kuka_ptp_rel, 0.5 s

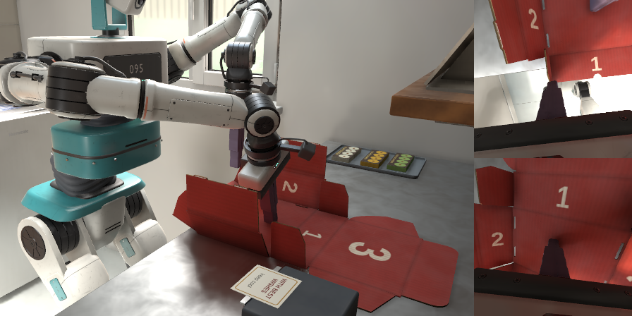R joints 95 23 -103 69 -62 68 -139, 552 -51 16, -4 38 -92, -4 -92 -38, 0. L joints 125 20 -119 107 -60 68 -109, 397 69 77, -1 0 -100, -1 -100 0, 0. Torso joints 302. Base. Camera 877 -794 404, -46 83 -30, 87 49 3

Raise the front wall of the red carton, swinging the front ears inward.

R: PTP_REL {A1 0.00, A2 -0.11, A3 0.04, A4 -0.23, A5 0.06, A6 0.14, A7 -0.09}
L: PTP_REL {A1 -4.45, A2 -3.59, A3 0.64, A4 -15.78, A5 4.43, A6 6.68, A7 -10.87}
